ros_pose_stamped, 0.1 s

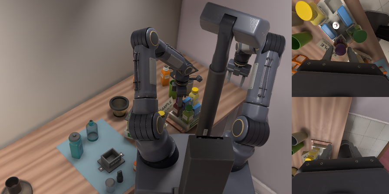R 547 -254 961, 0 0 -100, -45 -90 0, 58. L 451 35 899, 0 -1 -100, -100 -3 0, 46. Base. Camera -805 204 2092, 73 0 -68, 4 -100 4
right_pose: {position: {x: 0.5474, y: -0.2542, z: 0.9606}, orientation: {x: 0.973, y: -0.229, z: 0.001, w: 0.002}}
right_gripper: {position: 0.0576}
left_pose: {position: {x: 0.4508, y: 0.0353, z: 0.8991}, orientation: {x: 0.718, y: -0.696, z: 0.003, w: 0.001}}
left_gripper: {position: 0.0462}
base: {forward: 0.0000, left: 0.0000, turn_left: 0.000}

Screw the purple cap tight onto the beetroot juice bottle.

right_pose: {position: {x: 0.5474, y: -0.2542, z: 0.9604}, orientation: {x: 0.973, y: -0.229, z: 0.001, w: 0.002}}
left_pose: {position: {x: 0.4504, y: 0.0345, z: 0.8998}, orientation: {x: 0.840, y: -0.542, z: -0.002, w: 0.001}}
base: {forward: 0.0000, left: 0.0001, turn_left: 0.001}
